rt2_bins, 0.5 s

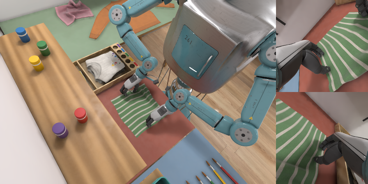R 364 -125 15, 0 0 -100, 98 -21 0, 38, tips 15 20 125, 21 73 125, 4 73 125. L 362 89 16, 2 0 -100, -100 6 -2, 50, tips 15 -14 124, 21 -79 126, 4 -79 125. Base. Camera 715 248 866, -39 -35 -85, -79 61 11

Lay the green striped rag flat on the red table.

0 128 128 127 128 128 128 154 128 128 128 128 129 128 128 128 128 128 128 125 128 128 128 123 129 128 128 128 128 128 128 128 128 128 128 128
